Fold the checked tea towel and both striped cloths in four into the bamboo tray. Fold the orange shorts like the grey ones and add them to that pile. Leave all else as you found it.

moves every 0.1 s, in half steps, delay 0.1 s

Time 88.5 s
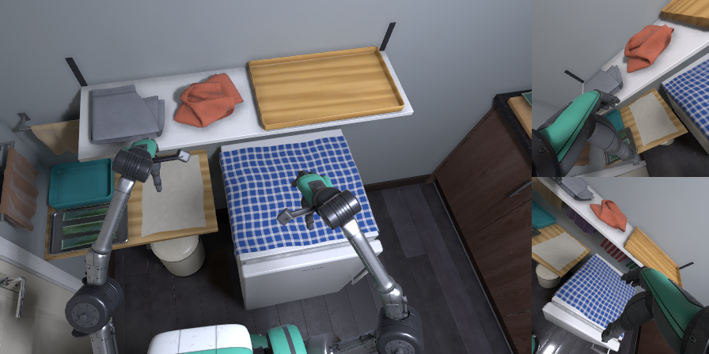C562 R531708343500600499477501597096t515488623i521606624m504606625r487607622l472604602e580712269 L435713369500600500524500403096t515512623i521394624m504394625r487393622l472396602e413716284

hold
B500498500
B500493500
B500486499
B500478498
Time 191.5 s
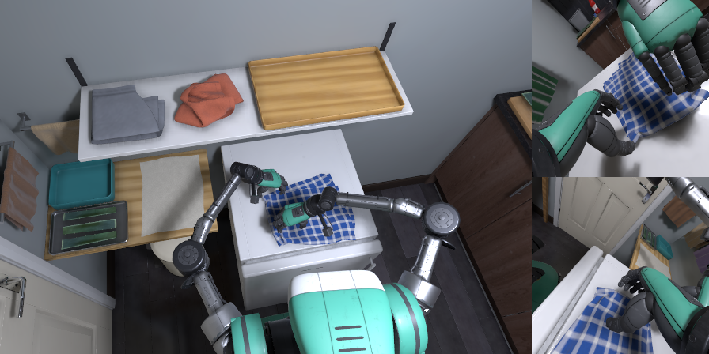C562 R536813366500600501401500488065t515507625i521587626m504587626r487587622l473589609e634741345 L516813400500600500404500473065t515493624i521414625m504413625r488413622l472411609e456767323

R554468507500524500500 L468464475500474500500
R561472506500524500500 L465468468500472500500
R564474509499524498500 L466470466500472500500
R564478509499524498500 L469476464500474500500
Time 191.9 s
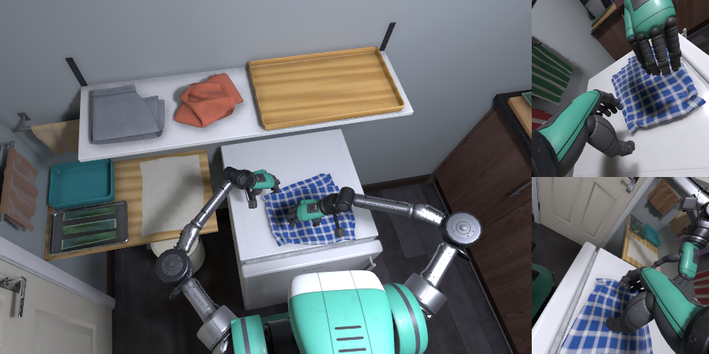C562 R548807368499600501400499506065t515507625i521587626m504587626r487587622l473589609e645737337 L509806395500600500411500455065t515493624i521414625m504413625r488413622l472411609e446762315

R565480511500524500500 L476480465500474500500
R563482512500526500500 L487484469499474498500
R562486512499526498500 L496486473497474499500
R557490512499526498500 L501490475498474501500e483478475
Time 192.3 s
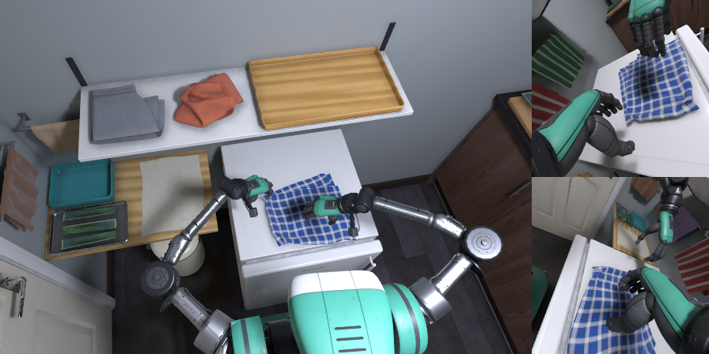C562 R563802370500600500403499526065t515507625i521587626m504587626r487587622l473589609e658739325 L505802387501600500422501437065t515493624i521414625m504413625r488413622l472411609e437758305

R555492513500526500500 L504494476500474500500
R553492514500528500500 L506492475500474500500
R552492515499530498500 L506494475500474500500
R552492515501530497500 L506494475500474500500
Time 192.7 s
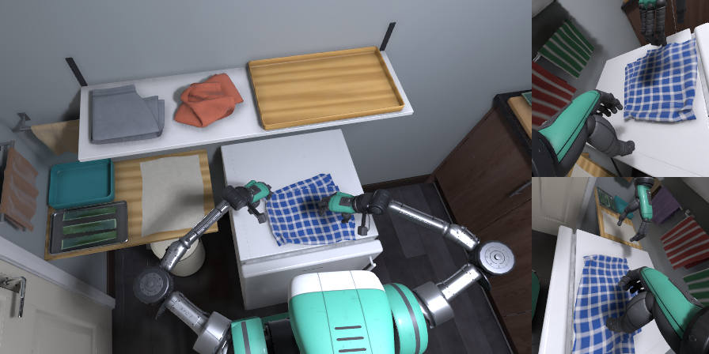C562 R573801373499600500410499543065t515507625i521587626m504587626r487587622l473589609e664743319 L506801382500600500434500425065t515493624i521414625m504413625r488413622l472411609e435755302

R551494518501528497500 L506494475500472500500
R551494518500528500500 L507494472500472500500
R549494519500528500500 L507496472498474501500
R541496516500526500500 L506498475498478501500
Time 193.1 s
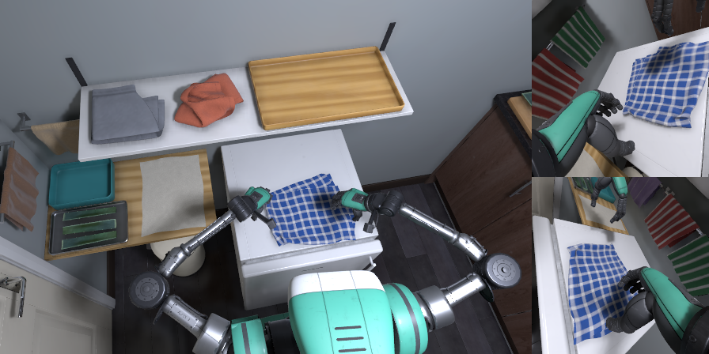C562 R584800377499600500421499561065t515507625i521587626m504587626r487587622l473589609e670749312 L507800377500600501450501413065t515493624i521414625m504413625r488413622l472411609e433753298

R534498515501522497500 L506498480500482500500
R525500510501516497500 L504500485500486500500
R517498507500510500500 L502500490500490500500
R509498505500506500500 L500500496500494500500
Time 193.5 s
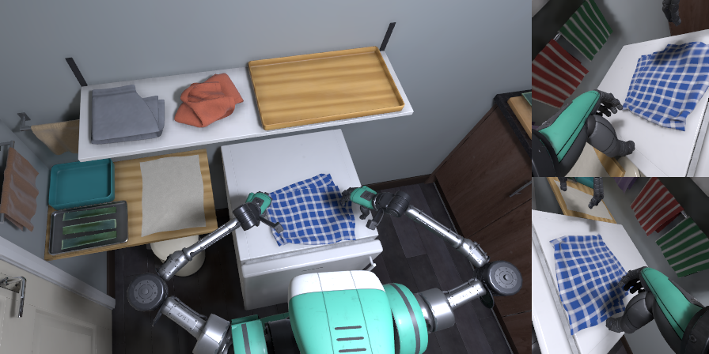C562 R590800379500600501430500572065t515507625i521587626m504587626r487587622l473589609e672754308 L508800373500600501461500408065t515493624i521414625m504413625r488413622l472411609e432752297

hold
R500500500
hold
Rt500502500i500498500m500497500r500497500l500499500
R502504504t500508500i500493500m500492500r500492500l500493500
